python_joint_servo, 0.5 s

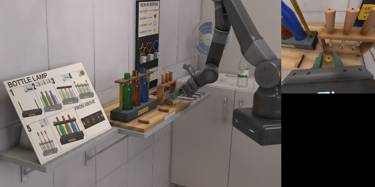R joints 62 47 119 144 42 10, 394 -325 58, 68 -44 -58, -54 -84 1, 33. Torso joints 470. Camera 1042 1489 586, -26 -93 -26, -97 26 2
arm.servo_j([1.075, 0.820, 2.070, 2.522, 0.733, 0.171])
arm.gripper.move(0.033)
torso.move(0.470)

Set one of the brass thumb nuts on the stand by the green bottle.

arm.servo_j([1.079, 0.905, 2.062, 2.556, 0.794, 0.122])
